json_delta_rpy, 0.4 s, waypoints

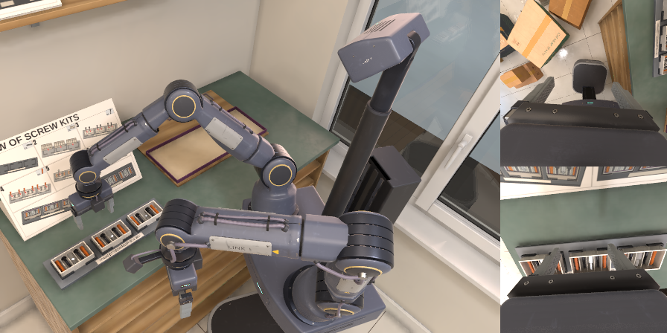R 581 -298 80, 1 -2 -100, -91 -41 0, 90. L 429 118 318, 0 0 -100, 0 -100 0, 110. Base. Camera 535 535 1135, -33 -62 -71, -93 34 13

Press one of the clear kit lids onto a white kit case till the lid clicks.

{"right": {"position": {"x": -104.0, "y": -117.0, "z": 0.6}, "rotation": {"roll": -0.9, "pitch": -0.3, "yaw": 0.1}, "grip": 1.00}, "left": {"position": {"x": 0.1, "y": -0.1, "z": 0.1}, "rotation": {"roll": 0.0, "pitch": -0.1, "yaw": 0.0}}}
